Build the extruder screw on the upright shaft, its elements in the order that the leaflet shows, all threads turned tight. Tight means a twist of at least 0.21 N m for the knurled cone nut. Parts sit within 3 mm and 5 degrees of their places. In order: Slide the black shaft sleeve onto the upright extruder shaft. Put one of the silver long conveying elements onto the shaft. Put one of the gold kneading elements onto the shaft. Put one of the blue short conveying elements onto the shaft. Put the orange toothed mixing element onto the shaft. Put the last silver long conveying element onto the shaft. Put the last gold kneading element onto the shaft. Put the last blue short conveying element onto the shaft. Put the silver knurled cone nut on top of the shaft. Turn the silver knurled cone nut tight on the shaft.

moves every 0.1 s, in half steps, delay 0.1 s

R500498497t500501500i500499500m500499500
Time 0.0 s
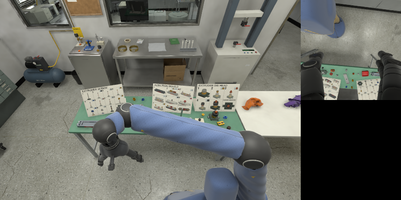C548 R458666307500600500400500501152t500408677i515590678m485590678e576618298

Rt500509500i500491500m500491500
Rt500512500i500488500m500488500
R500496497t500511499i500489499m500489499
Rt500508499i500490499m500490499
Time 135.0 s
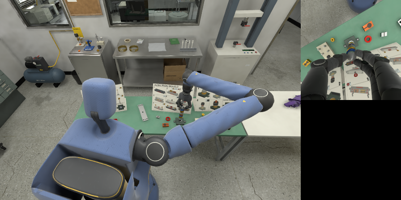C548 R563748449501600501422500562018t500479676i515520678m485518677e626633365

R498496497501600502500
R496498495500598500500
R496498495500600500500e503510500
R495498496501600502500
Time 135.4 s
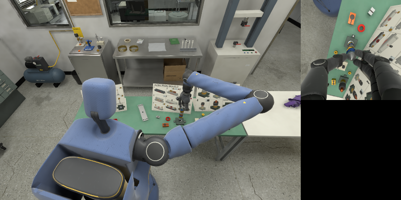C548 R563748449501600501483499599018t500479676i515519678m485518677e627636365

R496496498501590502500e502508499
R498496497500554500500
hold
hold
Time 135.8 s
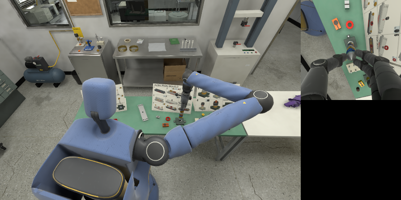C548 R563748449501600501542499591018t500478676i515519678m485517677e627636366

Ri500491497m500493498
R498498497t500504499i500496499m500497499
Rt500499500i500501500m500501500
R498498497500500500500t500498500i500502500m500501500
Rt500497500i500503500m500502500
Rt500496500i500503500m500503500
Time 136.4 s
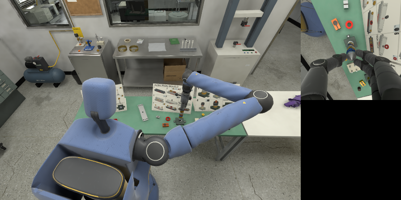C548 R563748449501600501542499591021t500477677i515521678m485519678e627636365

Rt500496500i500505500m500507500
Rt500497500
hold
R497496500t500499500
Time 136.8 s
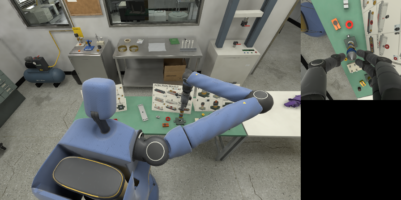C548 R563748448501600501542499591031t500473677i515526678m485525678e627636365

hold
R497496500500476500500
R499498498500438500500
R499498498500412497500e501496494
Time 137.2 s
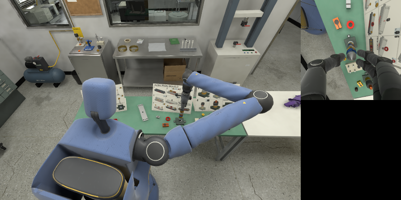C548 R563748449501600501531499595033t500472677i515527678m485526678e627636365

R499498498500404497500
R499496498499402498500e499496498
R500498497499402498500
R500498500499402498500e500494497
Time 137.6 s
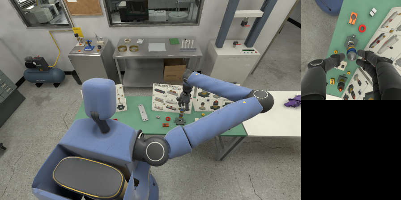C548 R563748449501600501462500593033t500472677i515527678m485526678e626635365

R500498500499404498500
R498496501499404498500e499494498
R497498500499404498500
R496496501499404498500e498496501
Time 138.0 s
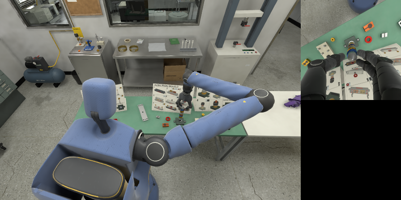C548 R564748449501600501411500545033t500472677i515527678m485526678e626633365

R496498501499404498500
R498498501499404498500e498496501
R498498501499404498500
R496496501500402497500e499492498
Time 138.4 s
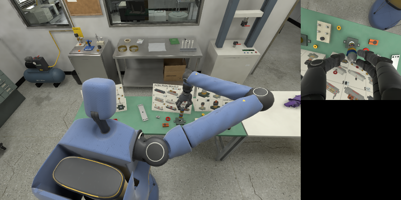C548 R564748449501600500403501477033t500472677i515527678m485526678e625632366

R496498501502402499500
R496496501499404498500e499492498
R497498500499404498500
R494498499499402498500e497490500
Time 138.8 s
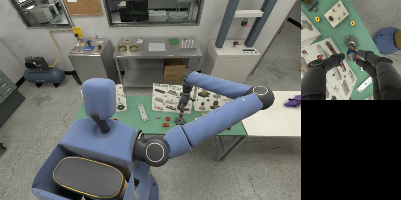C548 R563748450501600501442501419033t500472677i515527678m485526678e624630366

R496498498499404498500
R494496499499404498500
R494496499499402498500e500496500
R494498499500400500500e497492500
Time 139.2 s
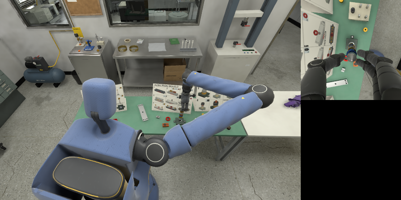C548 R563749450501600501508500400033t500472677i515527678m485526678e623628367

R495498496500400500500
R495498496499400498500e499494498
R495498496499400498500
R495496496499402498500e497492500
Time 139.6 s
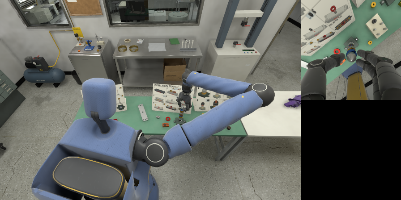C548 R563749450501600501573500432033t500472677i515527678m485526678e623626367

R496498495499402498500t500501500i500499500
R498496497500404500500t500504499i500496499m500498500e499494496
R498498497500404500500t500503500i500497500m500497500
R499498496499404498500t500504499i500497499e499492496
